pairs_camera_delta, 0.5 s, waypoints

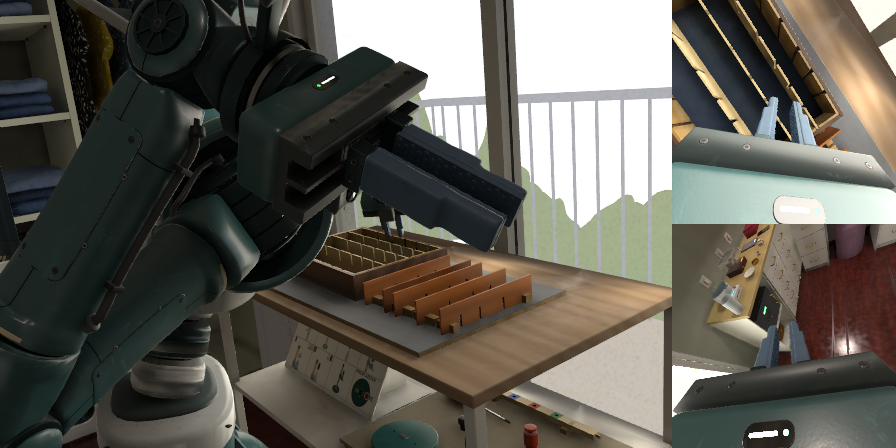R 76 -7 321, 80 49 -36, -59 49 -64, 15. L 134 17 1471, 21 69 69, 97 -5 -24, 19. Base. Camera 479, -11 -97 -23

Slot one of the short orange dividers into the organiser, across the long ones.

R: position x=+0 y=+0 z=+0 | L: position x=+18 y=+30 z=-89 rotation rx=+2.2 ry=+35.5 rz=+9.0 | base forward=+0 left=+0 turn_left=+0.0
